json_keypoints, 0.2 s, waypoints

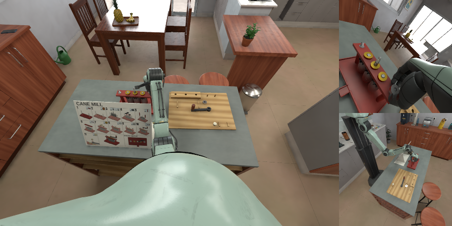R 699 259 164, 0 0 -100, 87 50 0, 28, tips 17 29 149, 29 76 150, 7 76 150, -13 51 67. Base. Head 11 56. Camera 99 12 849, 55 11 -83, 19 -98 0
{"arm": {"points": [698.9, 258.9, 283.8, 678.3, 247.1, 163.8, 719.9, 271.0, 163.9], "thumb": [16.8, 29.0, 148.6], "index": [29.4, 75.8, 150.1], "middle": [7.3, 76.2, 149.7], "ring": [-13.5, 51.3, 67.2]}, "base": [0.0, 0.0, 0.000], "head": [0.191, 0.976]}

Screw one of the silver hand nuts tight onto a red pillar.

{"arm": {"points": [703.3, 267.8, 282.7, 682.8, 256.1, 162.6, 724.4, 280.1, 162.8], "thumb": [17.8, 31.0, 148.6], "index": [29.4, 78.9, 150.1], "middle": [7.3, 79.2, 149.7], "ring": [-13.5, 50.5, 67.7]}, "base": [0.2, 0.0, 0.000]}
